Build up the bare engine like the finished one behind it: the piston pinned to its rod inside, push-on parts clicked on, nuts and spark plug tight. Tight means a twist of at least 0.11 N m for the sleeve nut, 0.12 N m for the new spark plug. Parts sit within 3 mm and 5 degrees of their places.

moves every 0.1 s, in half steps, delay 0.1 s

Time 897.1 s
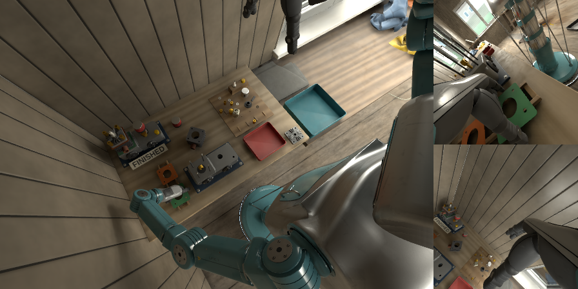C570 R518570332500600500440500580096t515488623i521606624m504606625e589564329 L443746276502600501414502448068t515510623i515398624m506456574e472671230

Lt500499500i500501500
Lt500496501i500505501
Lt500491501i500510501m501500497
Lt500487502i500513502
Lm500500497
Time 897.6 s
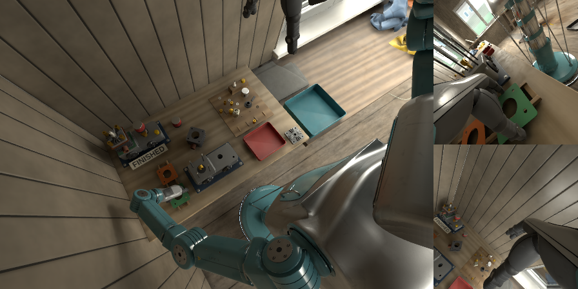C570 R518570332500600500440500580096t515488623i521606624m504606625e589564329 L443746276502600501414502448058t515504624i515406626m506456572e472671230

Lt500487501i501512501m500500497
Lm500500497
Lm500500497
hold
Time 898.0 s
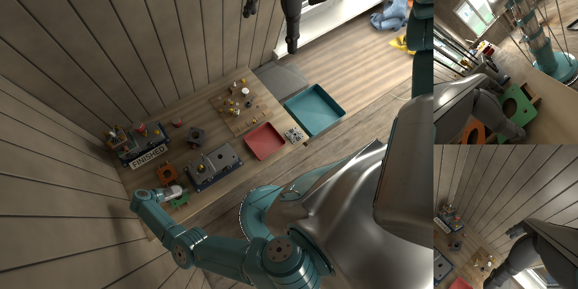C570 R518570332500600500440500580096t515488623i521606624m504606625e589564329 L443746276502600501414502448058t515504624i515406626m506456568e472671230

Lm500500497
hold
L500492500
L500476500m500500497
L500448500
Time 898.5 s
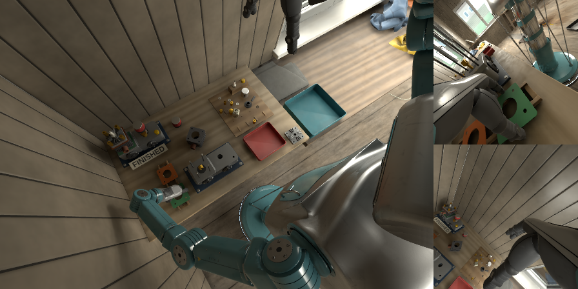C570 R518570332500600500440500580096t515488623i521606624m504606625e589564329 L443745276502600501414502448058t515503624i515406626m506456566e472671230

L500412500
L502384501500496500500
L508370506500488500500e482464437
L516368515500474500500
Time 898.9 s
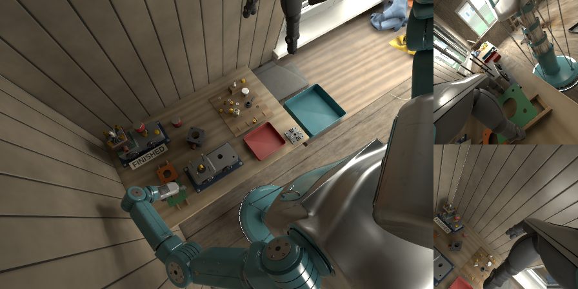C570 R517570332500600500440500580096t515488623i521606624m504606625e589564329 L443725277501600501416502446058t515503624i515406626m506456563e470667220

L529376528501454498500
L538392536501440498500
L544416541500432497500
L545440543501428498500
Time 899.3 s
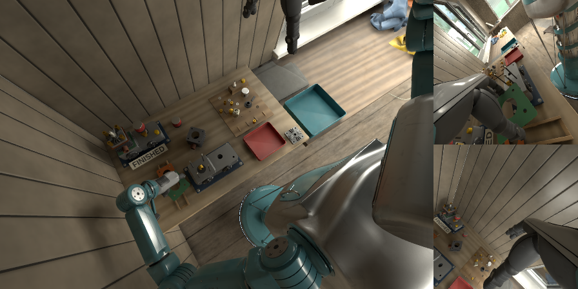C570 R518570332500600500440500580096t515488623i521606624m504606625e589564329 L450701283500600501438501421058t515503624i515406626m506456563e468661207

L545458546501426498500t502487502i500512501m500499500
L546468545501428498500
L546472545501428498500
L546474545501428498500e508526522
